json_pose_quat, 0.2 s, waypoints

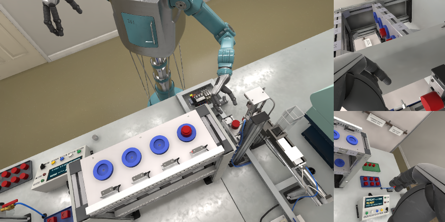R 490 2 758, 0 0 -100, 100 0 0, 96, tips 15 -12 123, 21 106 124, 4 106 125. L 419 570 365, 53 69 -49, -80 61 -1, 41, tips 15 -9 125, 16 -85 126, 6 -44 74. Camera 896 580 1131, -42 -29 -86, -37 92 -13
{"right": {"position": [0.490, 0.002, 0.758], "rotation": [0.000, -0.707, -0.707, 0.000], "gripper": 0.096, "thumb": [0.015, -0.012, 0.123], "index": [0.021, 0.106, 0.124], "middle": [0.004, 0.106, 0.125]}, "left": {"position": [0.419, 0.570, 0.365], "rotation": [0.452, -0.385, 0.773, 0.221], "gripper": 0.041, "thumb": [0.015, -0.009, 0.125], "index": [0.016, -0.085, 0.126], "middle": [0.006, -0.044, 0.074]}}

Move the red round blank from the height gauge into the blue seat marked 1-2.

{"left": {"position": [0.425, 0.580, 0.336], "rotation": [0.464, -0.375, 0.770, 0.224], "gripper": 0.040}}
